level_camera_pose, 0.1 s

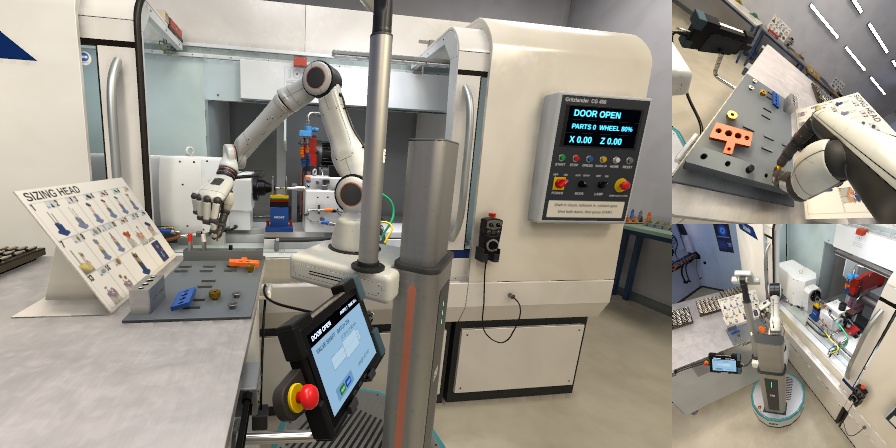R -380 254 1034, -8 99 -8, -12 -9 -99, 0, tips 21 51 176, 23 80 178, 9 63 90, -14 60 80, -31 60 72. Base. Camera 1273, 1 20 98, 100 -4 0
R405564508492599492488491401000t500500500i500500500m500500500r500500500l500500500 B500500500

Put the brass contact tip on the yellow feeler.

R405563508492599492488491401000t502511497i501491497r500501500l501500500
